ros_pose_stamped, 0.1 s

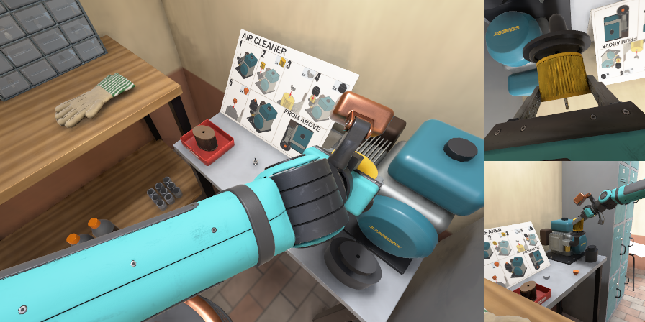R 636 -216 990, 79 -13 -59, 16 99 0, 83. Camera 336 -225 1363, 44 40 -80, 59 -81 -8
pose: {position: {x: 0.6360, y: -0.2157, z: 0.9896}, orientation: {x: 0.072, y: 0.890, z: -0.035, w: 0.449}}
gripper: {position: 0.0830}

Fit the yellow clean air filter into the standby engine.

pose: {position: {x: 0.6357, y: -0.2156, z: 0.9735}, orientation: {x: 0.072, y: 0.890, z: -0.035, w: 0.448}}
gripper: {position: 0.0708}
